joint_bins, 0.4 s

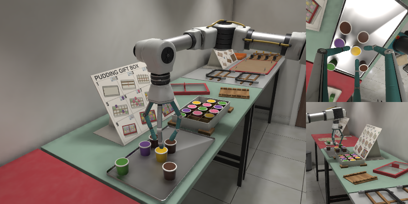R joints 107 6 -96 78 -81 87 78, 537 130 78, 0 -1 -100, -99 12 0, 52, tips 0 -32 199, 28 16 199, -28 16 200. Torso joints 233. Base. Camera 204 710 482, 50 -79 -37, -85 -52 -4

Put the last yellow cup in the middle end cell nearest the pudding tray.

127 127 128 127 128 127 128 76 128 128 128 128 128 128 128 128 128 128 128 128 128
